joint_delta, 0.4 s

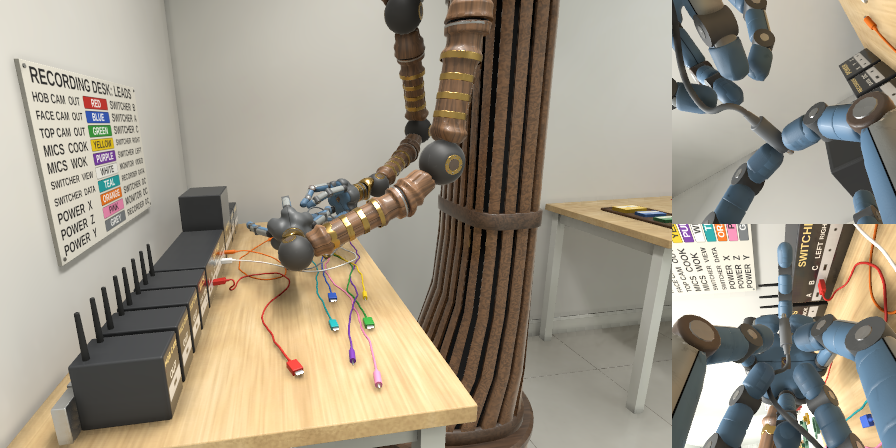R joints -55 -36 5 107 -110 -22 -16, 443 -7 178, 86 48 -15, -44 58 -68, 31, tips 0 -25 179, 25 0 179, 0 25 179, -25 0 179. L joints -23 2 32 68 89 -99 -102, 507 20 165, 1 -100 7, -14 -7 -99, 7, tips 0 12 162, 115 0 177, 0 -15 163, -116 0 177. Torso joints 600. Base. Camera 535 1170 436, -14 -96 -25, -99 15 -3

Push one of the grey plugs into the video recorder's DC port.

R491499500498493502501501i500500500m500500500r500500500 L500500500500500500500493t500495496i500500500m500510493r500500500 B500500500
